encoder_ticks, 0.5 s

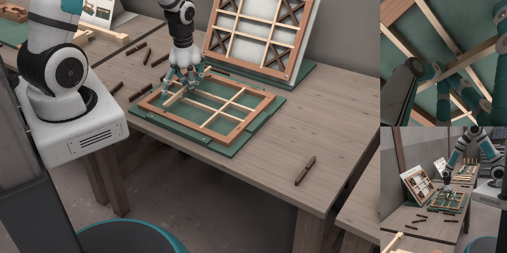R joints -21 25 126 0 27 87, 454 151 62, 3 1 -100, 40 -92 0, 5, tips 0 -11 146, 89 -29 145, 6 8 146, -6 8 146, -90 -29 144. Torso joints 622. Base. Camera -15 -822 769, 33 70 -63, 87 -48 -8
1812,2335,3484,2051,2353,3039,5,0,-11,146,89,-29,145,6,8,146,-6,8,146,-90,-29,144,622,0,0,2048

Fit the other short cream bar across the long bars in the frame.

1814,2361,3479,2068,2332,3021,1,0,8,133,89,-29,146,-5,-7,133,5,-7,134,-90,-29,145,622,0,0,2048
